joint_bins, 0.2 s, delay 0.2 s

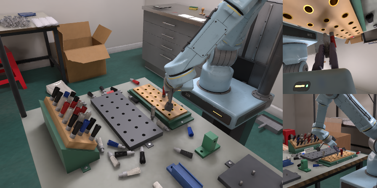R joints -50 37 -42 126 -24 61 119, 384 14 885, -32 -55 -77, 86 -51 1, 13. Torso joints 466. Base. Camera 879 525 1307, -49 -69 -53, -83 56 3

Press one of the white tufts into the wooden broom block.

128 128 128 128 128 128 128 2 128 128 128 128
